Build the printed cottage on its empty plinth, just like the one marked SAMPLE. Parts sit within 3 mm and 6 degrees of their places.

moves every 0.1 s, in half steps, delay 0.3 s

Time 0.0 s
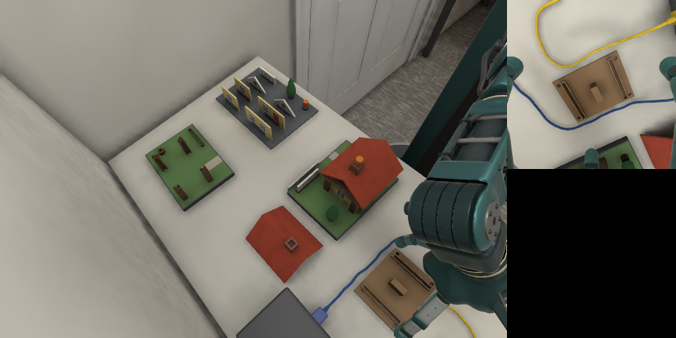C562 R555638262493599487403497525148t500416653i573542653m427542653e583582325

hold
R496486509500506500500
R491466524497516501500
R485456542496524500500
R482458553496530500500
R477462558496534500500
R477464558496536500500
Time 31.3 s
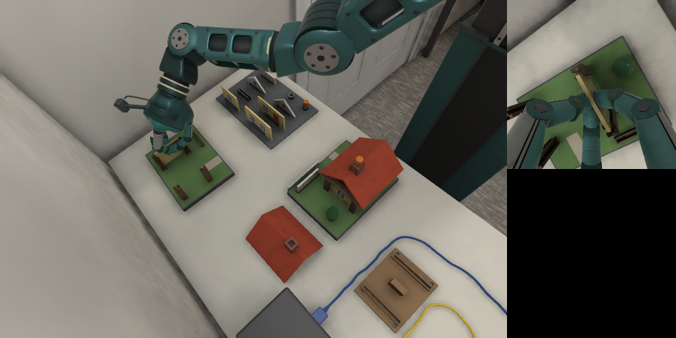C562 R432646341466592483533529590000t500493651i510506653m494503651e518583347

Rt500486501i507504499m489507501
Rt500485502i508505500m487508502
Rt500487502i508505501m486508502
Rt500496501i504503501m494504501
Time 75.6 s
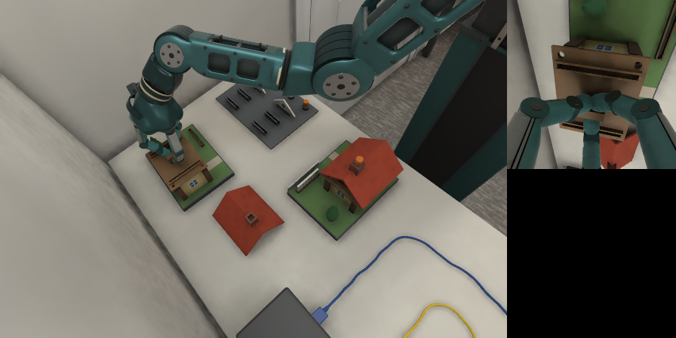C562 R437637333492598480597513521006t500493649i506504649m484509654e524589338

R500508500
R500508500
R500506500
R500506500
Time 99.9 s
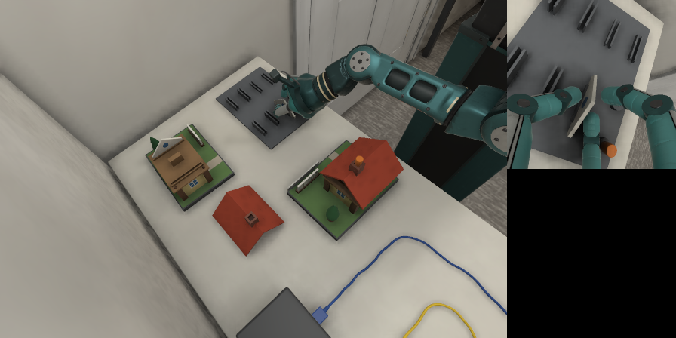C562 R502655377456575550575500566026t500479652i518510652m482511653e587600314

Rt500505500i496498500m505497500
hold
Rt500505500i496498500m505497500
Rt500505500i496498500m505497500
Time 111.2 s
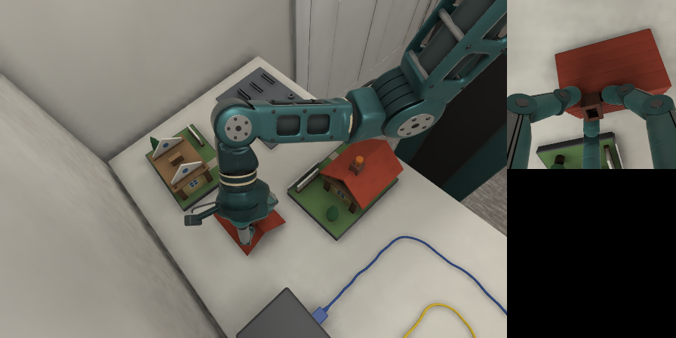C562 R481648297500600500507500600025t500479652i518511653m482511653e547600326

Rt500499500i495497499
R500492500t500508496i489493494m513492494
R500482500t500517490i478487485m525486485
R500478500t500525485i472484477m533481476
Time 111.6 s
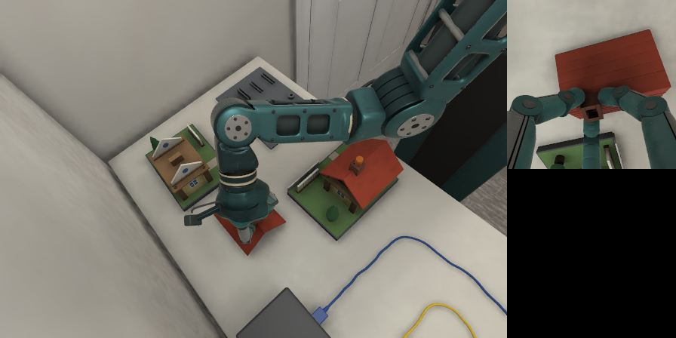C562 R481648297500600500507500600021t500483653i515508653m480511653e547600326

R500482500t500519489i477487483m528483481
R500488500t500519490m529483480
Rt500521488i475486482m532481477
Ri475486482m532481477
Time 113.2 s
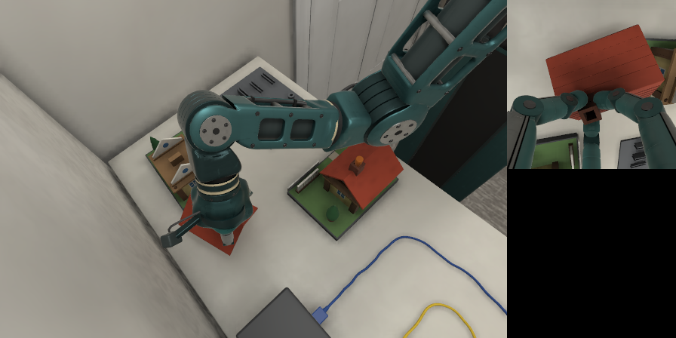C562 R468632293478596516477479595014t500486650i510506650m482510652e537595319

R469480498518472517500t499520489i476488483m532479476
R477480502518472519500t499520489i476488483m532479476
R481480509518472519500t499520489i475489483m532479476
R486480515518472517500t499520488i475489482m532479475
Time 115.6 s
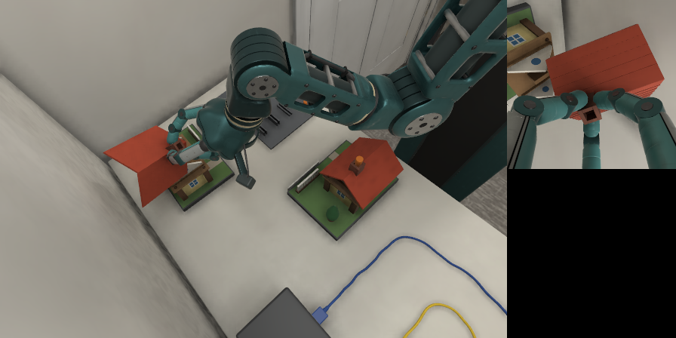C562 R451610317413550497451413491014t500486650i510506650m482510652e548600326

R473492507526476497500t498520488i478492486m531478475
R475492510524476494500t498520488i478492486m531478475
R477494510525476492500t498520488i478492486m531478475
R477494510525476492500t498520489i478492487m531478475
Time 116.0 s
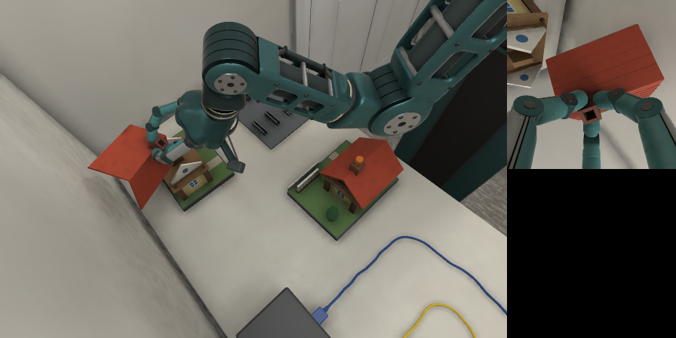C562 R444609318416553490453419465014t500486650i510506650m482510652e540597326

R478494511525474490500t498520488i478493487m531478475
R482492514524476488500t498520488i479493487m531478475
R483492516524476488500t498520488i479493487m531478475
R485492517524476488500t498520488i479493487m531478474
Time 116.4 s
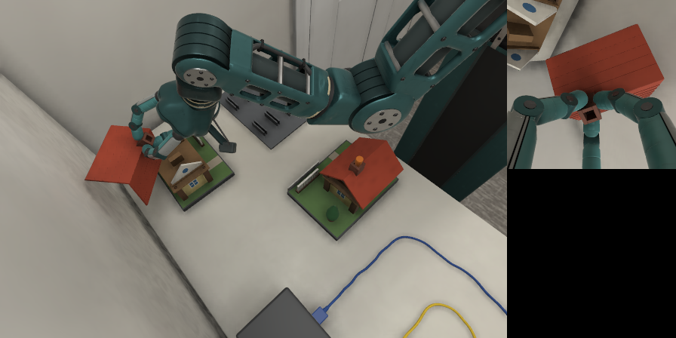C562 R440608320421560486456429445014t500486651i510506650m482510652e535595325

R489492518523476485500t498520488i479493487m531478474
R491492518523478485500t498520488i479493487m531478474
R492492521523478485500t498520489i479494488m531478475
R494490523523478483500t498520488i479494488m531477475
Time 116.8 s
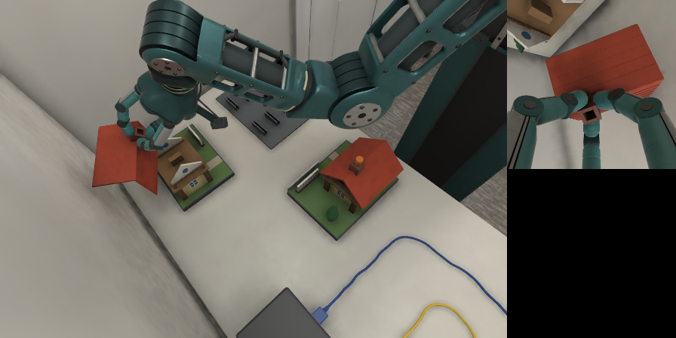C562 R436606324432572483463447423014t500486650i510506650m482510652e525590326

R496488524522478481500t498520488i480494488m531477475
R499486527522478479500t498520488i480494488m531477474
R499490527520480479500t498520488i480494488m531477474
R500498525517480476500t498520488i480494488m531477474
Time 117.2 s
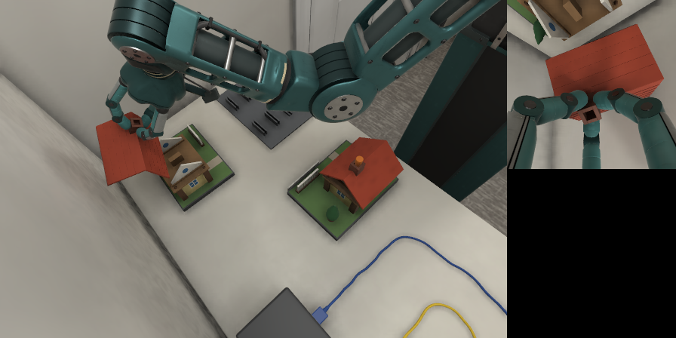C562 R435605329445582486472466410014t500486650i510506650m482510652e518585326

R499514520514482473500t498520488i480495488m531477474
R498528514512488470500t498520488i480495489m531477474
R497546510507492467500t498520488i480495489m531477474
R497558503501496465500t498520488i481495489m531477474
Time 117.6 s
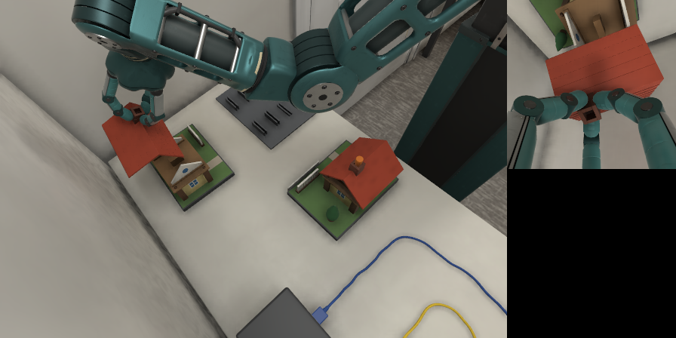C562 R435605335464593490482482403014t500486650i510506650m482510652e512579327

R498562501499498466500t498520488i481495489m531477474
R498558501500500471500t498520488i481495489m531477474
R499548502499500479500t498520488i481496490m531477474
R502536501499500489500t498520488i481496490m531477474
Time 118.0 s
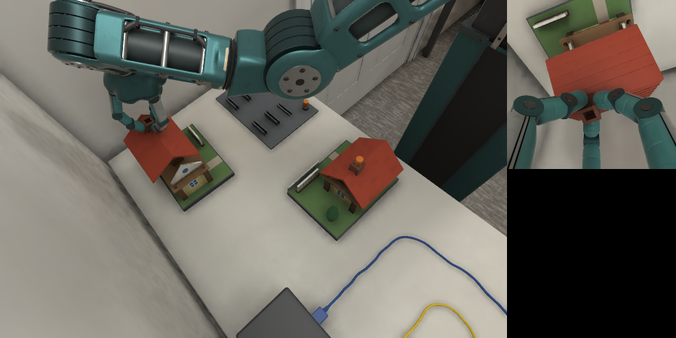C562 R436617336489599491483490402014t500486650i510506650m482510652e504571327

R502520499501500496500t498520488i481496490m531477474
R501506498t498520488i481496490m531477474
R498500499500500500500t498520488i482496490m531477474
Rt498520488i482496490m531476473
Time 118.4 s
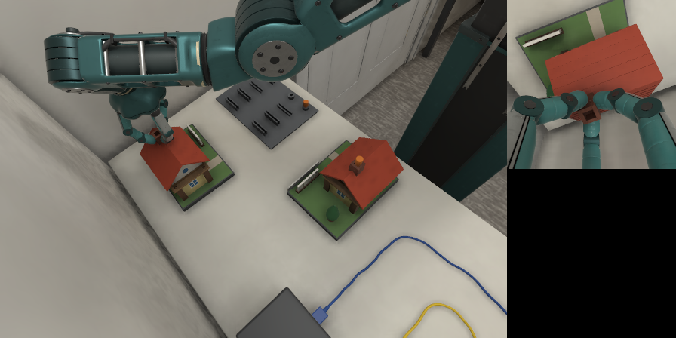C562 R436626336500600491482491402014t500486650i510506650m482510652e499564327

Rt498520489i482497491m531476474
Rt498520489i482497491m531476474
Rt498520488i482497491m531476474
R502498499499504498500t498520488i482497491m531476473
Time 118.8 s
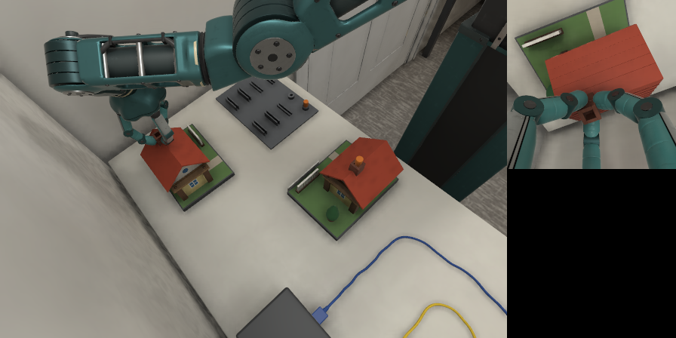C562 R436626336500600491482491402014t500486650i510506650m482510652e498563327

R504498499499506496500t498520488i482497491m531476473
R502500499t498520488i482497491m531476473
R500502500t498520488i482497491m531476473
Rt498520488i482498491m531476473
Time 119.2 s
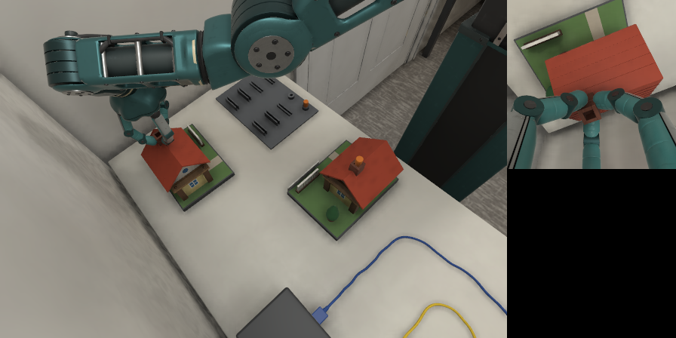C562 R436626336502600491479491403014t500486651i510506650m482510652e497562327

R500496500t498520488i482498491m531476473
Rt498520488i482498491m531476473
Rt498520488i482498491m531476473
Rt498520488i482498491m531475473
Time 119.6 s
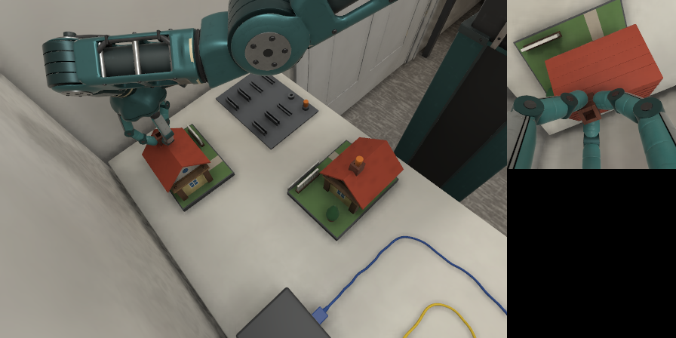C562 R436626336502600491479491403014t500486651i510506650m482510652e497561327

Rt498520488i482498491m531475473
Rt498520488i482499492m531475473
R500500500t498520488i483499492m531475473
R500502500501500498500t498520488i483499492m531475473
R500504500t498520488i482499492m531475473
R500504500t498520488i482499492m531475473
R500504500t498520488i482499492m530475473
R500504500t498520488i482499492m530475473
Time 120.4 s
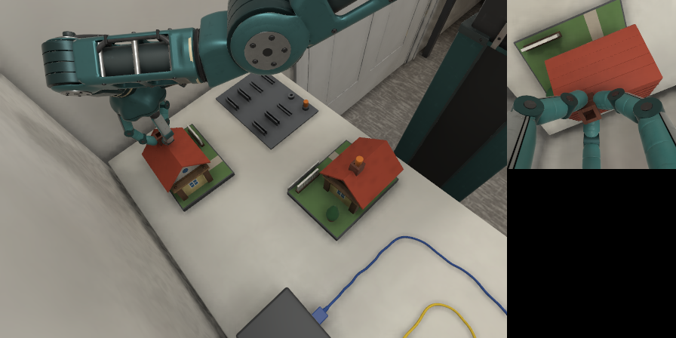C562 R436626336503600491479492403014t500486651i510506651m482510652e496560327

R500506500t498520488i482499492m530475473
R500508500t498520488i483500492m530475473
R500508500t498520488i483500492m530474473
R500508500t498520488i482500492m530474473
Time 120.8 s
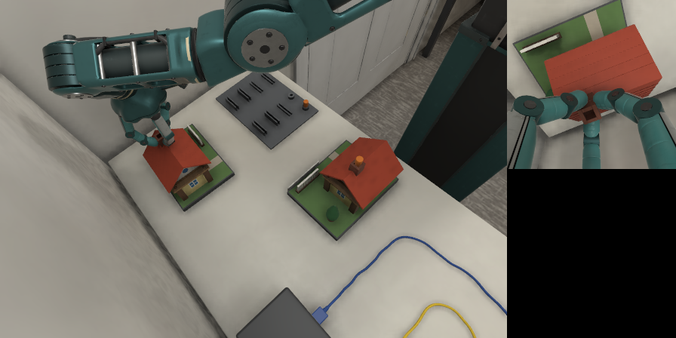C562 R436627336503600491479492403014t500486651i510506651m482510652e496560327

R500508500t498520488i482500492m530474473
R501508498t498520488i483500492m530474473
Rt498520488i483500492m530474472
Rt498520488i483500492m530474472
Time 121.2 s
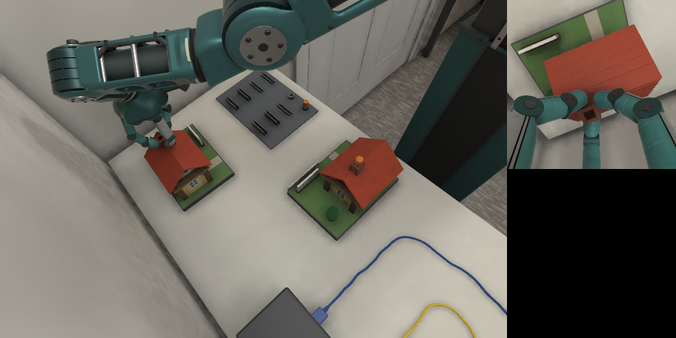C562 R436629336503600491479492403014t500486651i510506651m482510652e496559327

R500502500t498520488i483501492m530474472
Rt498520488i483501492m530474472
Rt498516491i489497495m526482481
R500502500t499505497i495500498m509492495
Rt500499500i501500500m500500501
Rt500499500m499500500
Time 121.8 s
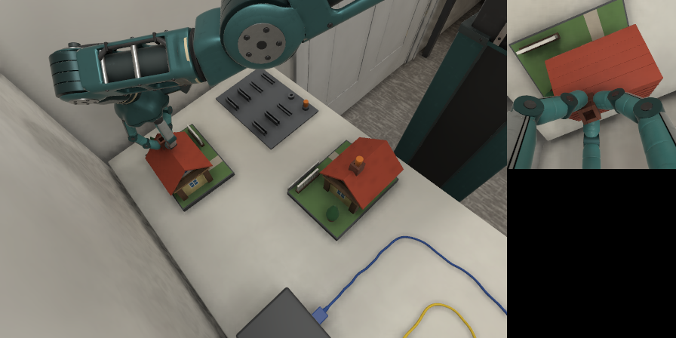C562 R436630336503600491479492403015t500485651i510506651m482511652e495558327

Rt500498500i502501500m499501500
Rt500498500i502501500m499501499
Rt500494500i507504500m496502499
Rt500486501i516509501m490506500
Rt500488501i519511502
Rt500492501i513507501m495503500
R502494501i504502501m501499500
R505470503i499499500
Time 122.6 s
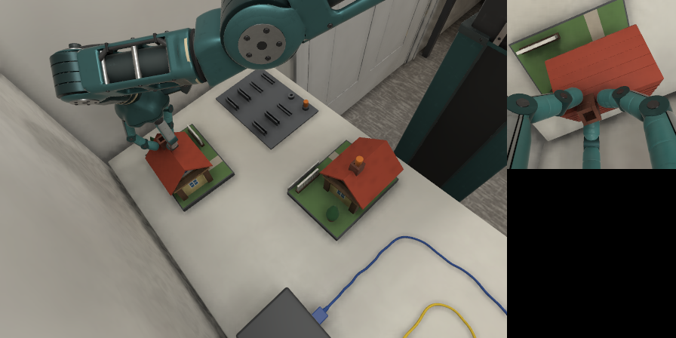C562 R436630336503600491479492403035t500475651i520511651m474515652e496558327

R514448508500498500500t500502500i499499500m501499500
R538456521501494502500t500504500i495497500m504498500
R560478531504492501500i492495500
R575496537506490502500t500504500i495497500m504498500
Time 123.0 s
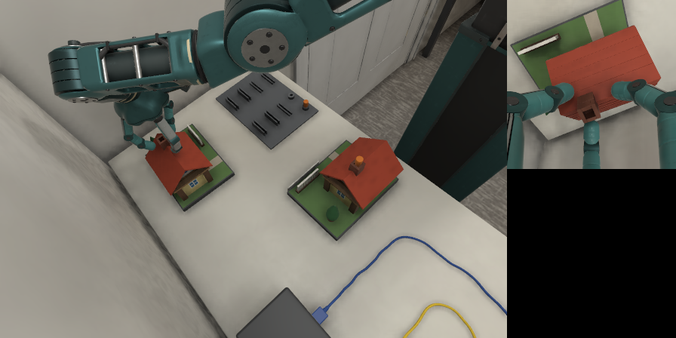C562 R437626337502600491479492403045t500470652i528516652m473516652e498563327

R582508541508488502500t500504500i496498500m504498500
R589520547508486502500i498499500m504498500
R591524547506486502500m504498500
R591524547506486502500t500504499i494497498m506497498
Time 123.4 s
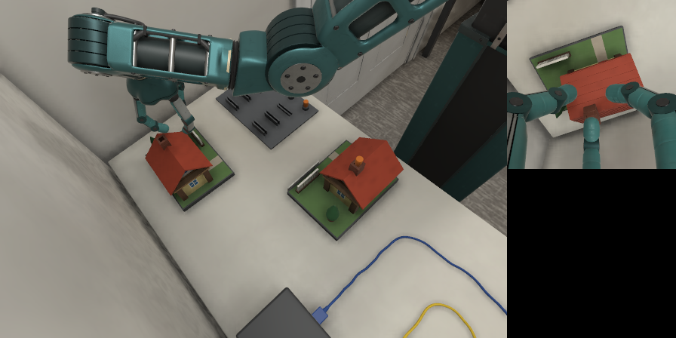C562 R450622344500600495486495401035t500475652i522512652m476514652e513581330

R589522547508488502500t500501500i499500500m501500500
R589522547508488502500t500503499i495497498m504497498
R589524545507486504500t500508497i490494496m510494496
R587524544507486504500t500499501i502501501m499501501
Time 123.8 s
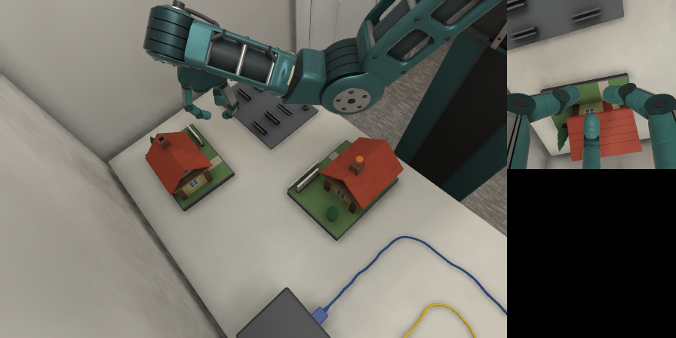C562 R467626353499600498495498400028t500478652i519511652m480511652e528592332

R589524547508488502500
R587524546508488502500i507504503
R587526544507486504500
R584534543507488504500
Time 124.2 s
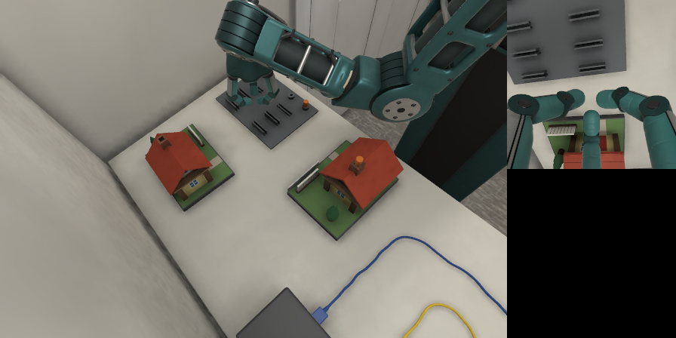C562 R489631364495600504506504400017t500482651i514508650m486508650e555602333

R578544540508490502500
R562550531506492502500
R535552518504494501500
R512542508
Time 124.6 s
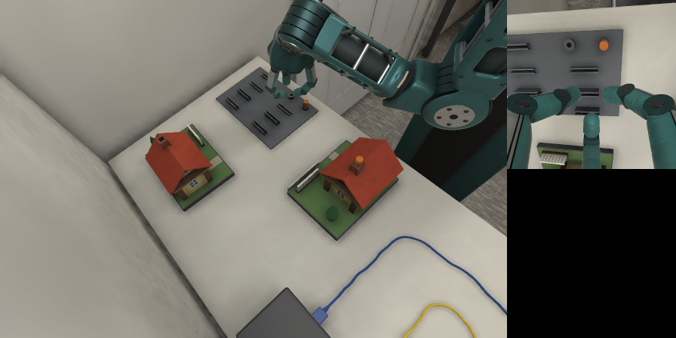C562 R508638374492599508515509402027t500478653i519511652m481511652e575603328

R502522501
R500506500
hold
hold
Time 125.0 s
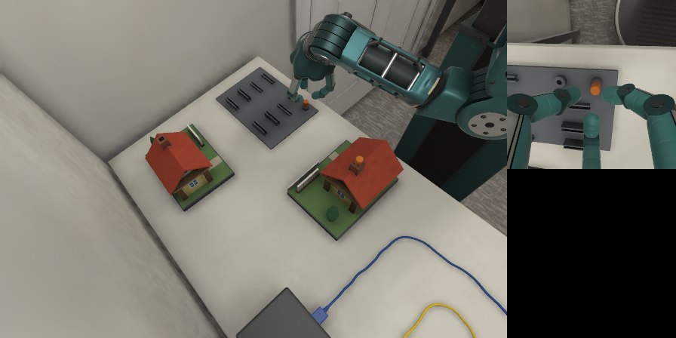C562 R514648378491599510519512402027t500478653i519511652m481511652e581602325

R500500500
hold
R498508499
R498528499
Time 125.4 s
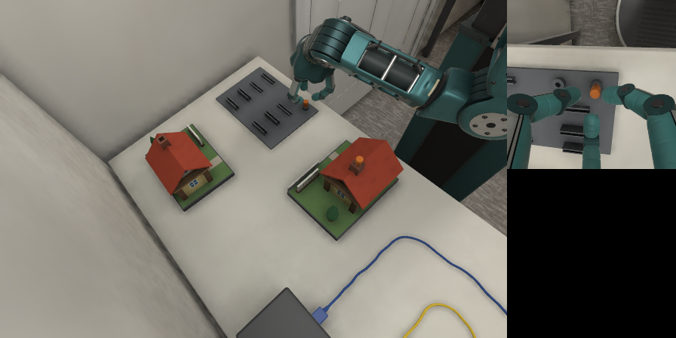C562 R515648378491599510519512402027t500478653i519511652m481511652e581602325

R500538500
R502532501
R502520501
hold
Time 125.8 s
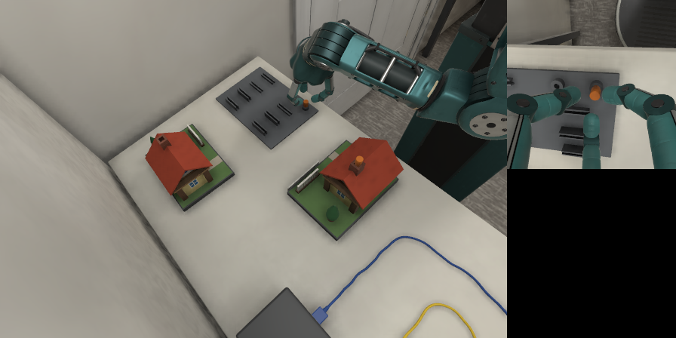C562 R514652378491599510519512402027t500478653i519511652m481511652e581602325

hold
Rt500503500i499499500m502499500
Rt500505500i496498500m504498500
Rt500505500
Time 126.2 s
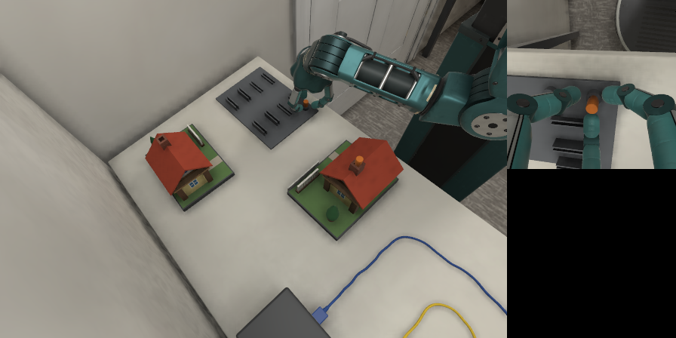C562 R514656378491599510519512402027t500478653i519511652m481511652e582602324

Rt500505500i496498500m504498500
Rt500505500i496498500m504498500
Rt500505500i496498500m504498500
Rt500505500i496498500m504498500
Rt500505500i496498500m504498500
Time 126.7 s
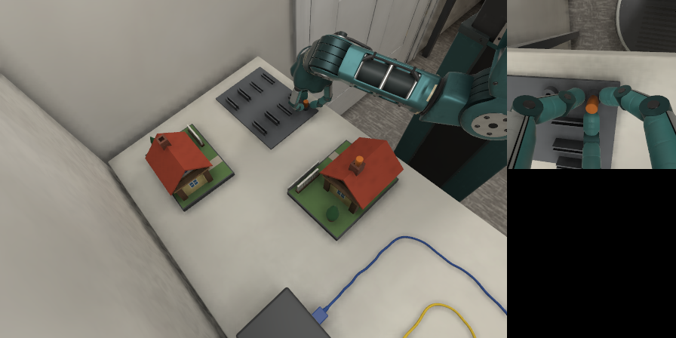C562 R514656378491599510519512402017t500484653i515509652m485509652e582602324

Rt500501500i499500500m501500500
R498492499t500503498i495497497m505497497
R498484499t500507496i491495495m509495495
R500480500t500509495i489493493m512493493
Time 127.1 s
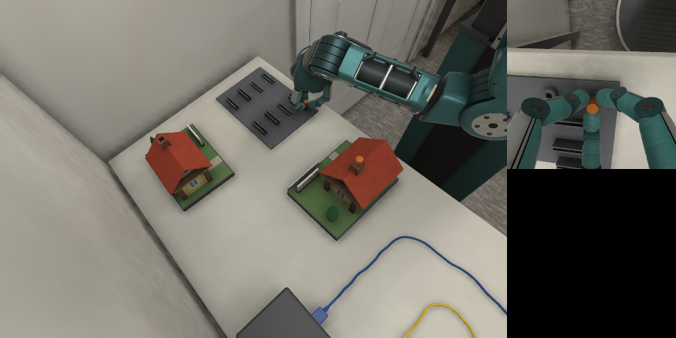C562 R514656378491599510519512402010t500489653i512507653m488507653e582602324

R500484500m511494494
R500492500
hold
hold
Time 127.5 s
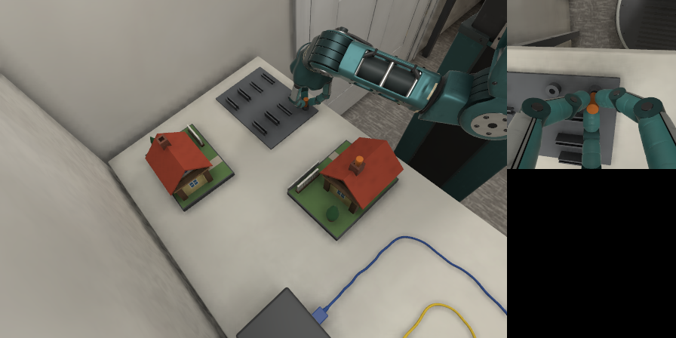C562 R514652378491599510519512402008t500490652i511507652m489507652e581602324

R484478491500496500500
R463456482500494500500
R439452471498490499500
R426460461498486499500
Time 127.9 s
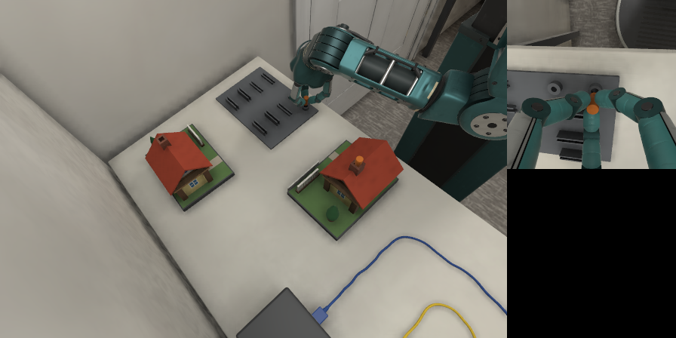C562 R514651377491599510519512403008t500490652i511507652m489507652e581602325

R416464457498484499500
R414466456497484497500
R416466457497484497500
R416466457498484499500
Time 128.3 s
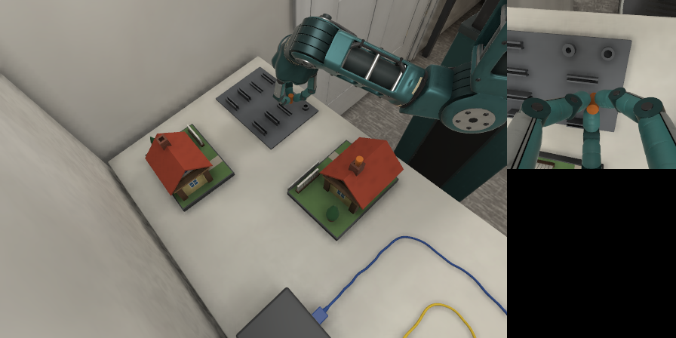C562 R500641370490599509528512405008t500490652i511507652m489507652e570603330

R416468459498484499500
R416468459496484499500
R414466456496484499500
R414466456498484499500
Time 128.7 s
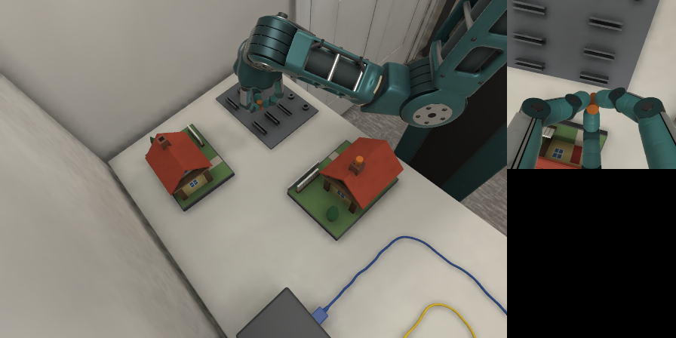C562 R481634361491599507539510409008t500490652i511507652m489507652e553601332

R416468457498484501500
R416468457498484501500
R416466457498484499500
R416468457498484499500
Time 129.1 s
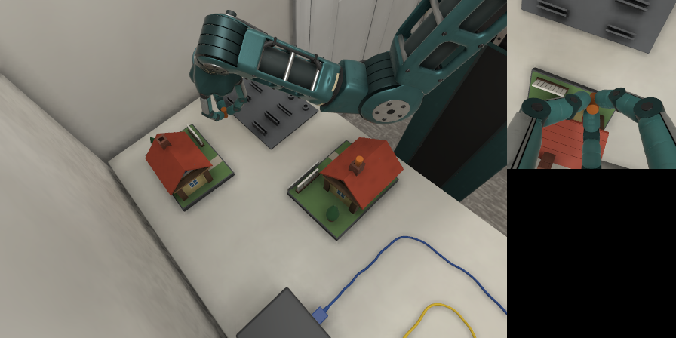C562 R463627351492600504550508414008t500490652i511507652m489507652e535595331

R418474459498484499500
R425482463498486499500
R450498472498490501500
R473512484
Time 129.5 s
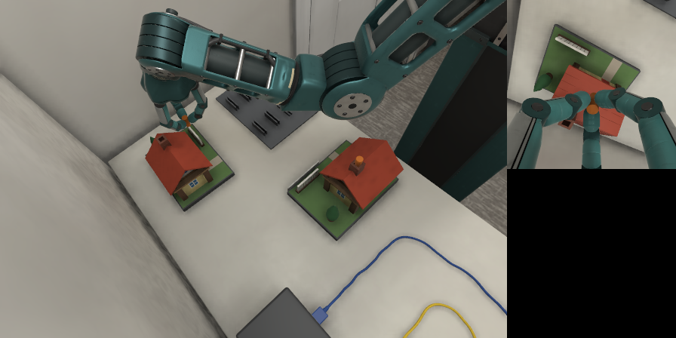C562 R444620342492600502560506420008t500490652i511507652m489507652e519586328

R489512495499498502500
R498506499
hold
hold
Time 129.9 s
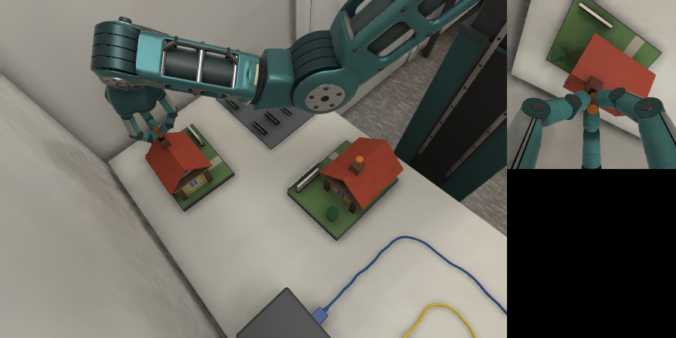C562 R434620337492600500565505424008t500490652i511507652m489507652e514581327

hold
R500504500
R500506500
R500506500
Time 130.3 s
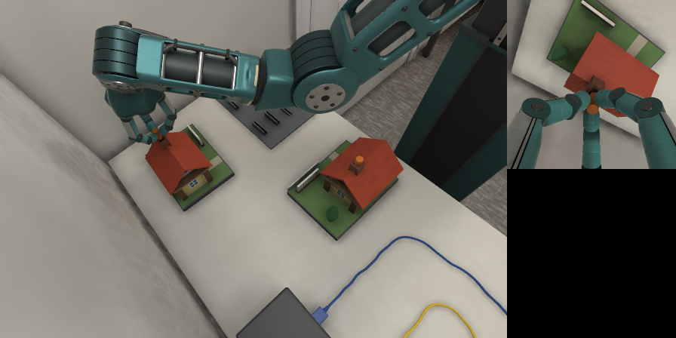C562 R434621337492600500565505425008t500490652i511507652m489507652e514582327

R502504501
R500504500
R498502501
R498500499
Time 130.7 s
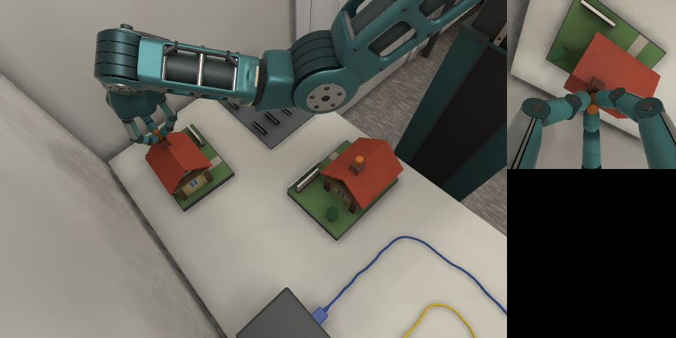C562 R434622337492600500565505424008t500490652i511507652m489507652e514582327

hold
R501502498
R502502499t500507496i490495494m511494493
R502502501
